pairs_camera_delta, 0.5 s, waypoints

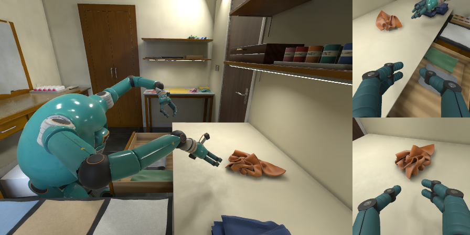R 178 189 753, 74 44 51, 40 33 -86, 42, tips 0 -30 145, 12 29 146, -12 29 146. L -37 -19 1063, 38 86 -34, -85 17 -50, 32, tips 0 25 145, 12 -24 146, -12 -25 146. Base. Camera 1347, 1 -93 -36

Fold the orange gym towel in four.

R: position x=+47 y=+26 z=+44 rotation rx=+0.0 ry=+0.1 rz=-0.1 grip=+2 thumb thumb_x=+0 thumb_y=-1 thumb_z=+0 index index_x=+0 index_y=+1 index_z=+0 middle middle_x=+0 middle_y=+1 middle_z=+0 | L: position x=+0 y=+0 z=+0 grip=-1 thumb thumb_x=+0 thumb_y=+1 thumb_z=+0 index index_x=+0 index_y=+0 index_z=+0 middle middle_x=+0 middle_y=+0 middle_z=+0
